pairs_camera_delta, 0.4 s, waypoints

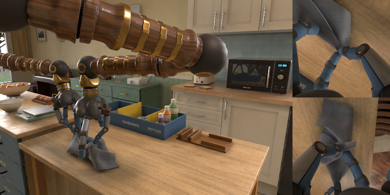R -204 167 821, 0 97 23, -100 0 3, 3, tips 0 -5 175, 138 0 162, -1 18 178, -139 0 161. L -331 142 982, 25 97 3, -78 22 -59, 1, tips 0 5 176, 75 0 179, -1 -15 178, -139 0 161. Base. Camera 437, 0 -97 -23

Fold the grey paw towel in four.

R: position x=-17 y=+22 z=-14 rotation rx=-0.1 ry=-0.3 rz=+0.0 grip=-3 thumb thumb_x=+0 thumb_y=+10 thumb_z=-6 index index_x=+1 index_y=+0 index_z=+0 middle middle_x=+0 middle_y=-11 middle_z=-5 ring ring_x=+0 ring_y=+0 ring_z=+0 | L: position x=+0 y=+2 z=-7 grip=-1 thumb thumb_x=+0 thumb_y=-10 thumb_z=-7 index index_x=+0 index_y=+0 index_z=+0 middle middle_x=+1 middle_y=+13 middle_z=-7 ring ring_x=+0 ring_y=+0 ring_z=+0 | base forward=+0 left=+0 turn_left=+0.0
